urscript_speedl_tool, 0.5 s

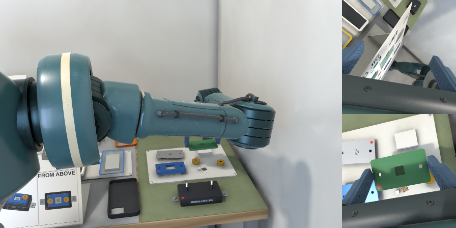R 80 503 1017, -6 86 51, 99 -1 14, 91. L -481 224 845, 73 68 4, 43 -41 -81, 110. Base. Camera 1435, -1 37 93, 100 4 0

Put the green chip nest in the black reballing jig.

speedl(in_tool([-0.184, -0.060, -0.110, -0.01, 0.00, 0.02]), a=5) # right
rq_move(66) # right
speedl(in_tool([0.000, 0.000, 0.000, 0.00, 0.00, 0.00]), a=5) # left
rq_move(0) # left
set_base([0.000, 0.000, 0.000])
